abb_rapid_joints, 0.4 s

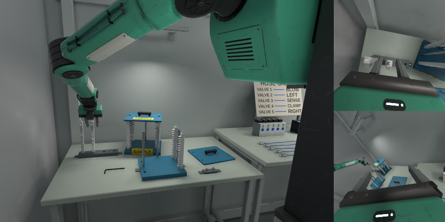R joints -32 20 54 123 -69 70 -44, 354 -469 441, 82 56 -16, 49 -81 -32, 110. L joints 59 41 -80 53 75 -38 5, 777 437 182, 48 -7 -87, -14 -99 0, 39. Torso joints 894. Base. Camera -314 464 499, 90 -38 -22, -38 -92 3
T_ROB_R: MoveAbsJ [-31.8,19.7,54.3,122.8,-69.3,69.9,-44.0], vmax, fine, tool0;
T_ROB_R: g_MoveTo 110.0;
T_ROB_L: MoveAbsJ [58.7,41.5,-80.3,52.8,74.9,-37.9,5.4], vmax, fine, tool0;
T_ROB_L: g_MoveTo 38.7;
Set_torso [893.6];
Set_base [0.0,0.0,0.0];

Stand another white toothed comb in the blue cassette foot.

T_ROB_L: MoveAbsJ [58.7,41.5,-80.2,52.7,75.0,-38.0,5.2], vmax, fine, tool0;
T_ROB_L: g_MoveTo 0.4;
Set_base [0.0,-0.1,0.0];
